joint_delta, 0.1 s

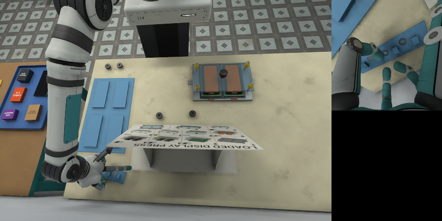R joints 18 70 56 0 54 -9, 722 -214 27, 0 0 -100, 99 -14 0, 27, tips 0 -21 132, 109 -35 133, 13 17 133, -13 18 132, -110 -35 132. Torso joints 780. Base. Camera 760 110 739, -39 -10 -92, -3 99 -10

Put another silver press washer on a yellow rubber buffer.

R500501502500495500499i504499496m500501500r501500500l496499496
